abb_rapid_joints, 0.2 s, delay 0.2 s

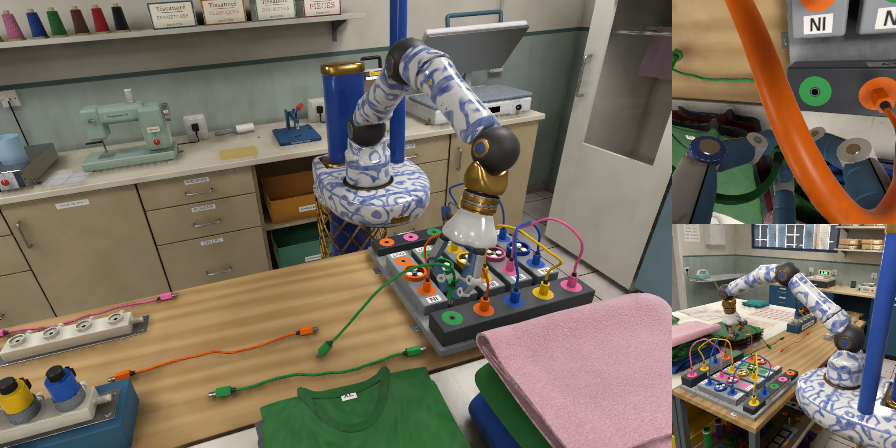R joints -1 46 2 69 -22 60 -45, 666 -56 149, 12 -29 -95, 56 81 -18, 9, tips 0 -13 144, 10 6 143, -11 7 144. Torso joints 585. Base. Camera 1168 -388 612, -85 21 -48, 27 96 -7
MoveAbsJ [-0.7,46.0,1.8,69.4,-21.6,59.6,-44.9], vmax, fine, tool0;
g_MoveTo 9.1;
Set_thumb [0.0,-13.2,143.9];
Set_index [9.6,6.1,142.9];
Set_middle [-11.2,6.8,144.0];
Set_torso [585.2];
Set_base [0.0,0.0,0.0];

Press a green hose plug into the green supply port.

MoveAbsJ [-4.2,53.8,-3.2,54.8,-16.0,75.0,-23.3], vmax, fine, tool0;
g_MoveTo 15.1;
Set_thumb [0.0,9.6,129.0];
Set_index [-16.3,-9.4,121.5];
Set_middle [17.9,-10.2,120.5];
Set_base [0.0,0.1,0.0];
